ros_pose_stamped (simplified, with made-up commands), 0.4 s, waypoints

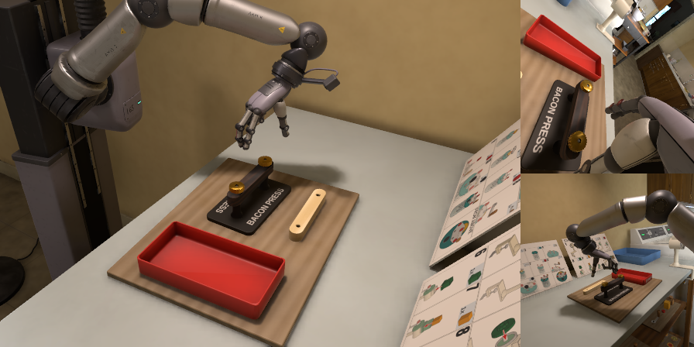R 498 -147 138, 0 0 -100, -69 -72 0, 81, tips 13 -9 104, 20 86 105, 5 88 105, -9 34 56. Base. Camera 682 -906 559, -21 81 -54, 97 26 3
pose: {position: {x: 0.4984, y: -0.1473, z: 0.1377}, orientation: {x: 0.927, y: -0.374, z: 0.000, w: 0.000}}
gripper: {position: 0.0806}
thumb: {thumb_x: 0.0127, thumb_y: -0.0092, thumb_z: 0.1036}
index: {index_x: 0.0196, index_y: 0.0862, index_z: 0.1050}
middle: {middle_x: 0.0052, middle_y: 0.0883, middle_z: 0.1053}
ring: {ring_x: -0.0086, ring_y: 0.0338, ring_z: 0.0558}
base: {forward: 0.0000, left: 0.0000, turn_left: 0.000}

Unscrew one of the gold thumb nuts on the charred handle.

pose: {position: {x: 0.5008, y: -0.1502, z: 0.1000}, orientation: {x: 0.926, y: -0.377, z: 0.000, w: -0.002}}
gripper: {position: 0.0452}
thumb: {thumb_x: 0.0128, thumb_y: 0.0112, thumb_z: 0.1046}
index: {index_x: 0.0196, index_y: 0.0660, index_z: 0.1056}
middle: {middle_x: 0.0052, middle_y: 0.0671, middle_z: 0.1053}
ring: {ring_x: -0.0086, ring_y: 0.0338, ring_z: 0.0557}
base: {forward: 0.0000, left: 0.0001, turn_left: 0.000}
